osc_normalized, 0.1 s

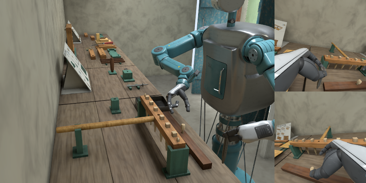R 417 191 120, 1 79 -61, 100 -1 0, 40, tips 15 9 125, 15 84 126, 7 43 74. L 390 509 179, 16 -80 -58, -98 -20 0, 4, tips 16 -33 124, 16 -59 126, 7 -45 63. Base. Camera 844 1089 594, -23 -90 -37, -97 25 0

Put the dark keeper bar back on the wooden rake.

[-0.003, -0.001, -0.060, 0.000, 0.000, 0.000, 0.17, 0.000, 0.000, 0.000, 0.000, 0.000, 0.000, 0.000, 0.000, 0.000, 0.000, 0.000, 0.000, 0.000, 0.000, 0.000, 1.00, 0.000, 0.000, 0.000, 0.000, 0.000, 0.000, 0.000, 0.000, 0.000, 0.000, 0.000, 0.000]
